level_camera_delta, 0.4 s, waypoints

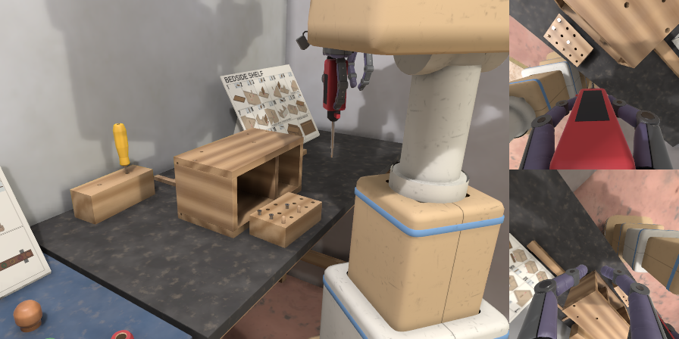R 263 152 1023, 0 100 0, 28 0 -96, 20, tips 0 -18 146, 0 18 147. L 174 170 873, -1 100 -1, -15 1 99, 34, tips 0 24 145, 0 -27 146. Base. Camera 430, 0 36 93, 100 0 0

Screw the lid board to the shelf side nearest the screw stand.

R500500500500501500499t500500500i500500500 L500500500501499499485t500456471i500560453 B505492611
